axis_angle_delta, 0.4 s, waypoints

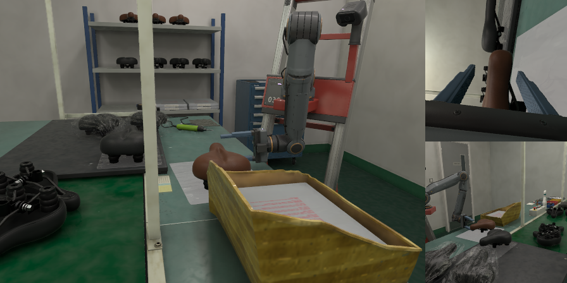R 487 -99 86, 65 -76 -8, -6 6 -100, 84. Camera 1402 535 423, -77 -58 -27, -61 80 1

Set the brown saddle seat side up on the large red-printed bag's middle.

position: -2.0 2.3 6.1; rotation: -0.63 0.71 -0.32 0.4
